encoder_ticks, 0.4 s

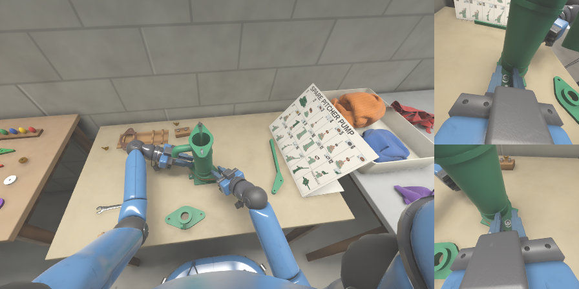R joints -15 -17 128 17 -51 -18, 479 -52 76, 76 45 -47, 51 -86 0, 22. L joints 6 24 75 72 -107 -87, 541 59 76, -16 -93 -33, -99 17 0, 22. Torso joints 515. Base. Camera 107 -9 716, 63 -7 -78, -11 -99 0
1872,1850,3508,2244,1467,1838,22,2115,2317,2898,2870,826,1059,22,515,0,0,2048

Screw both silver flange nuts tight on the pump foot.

1872,1852,3509,2240,1464,1845,19,2114,2316,2899,2868,827,1060,19,515,0,0,2048
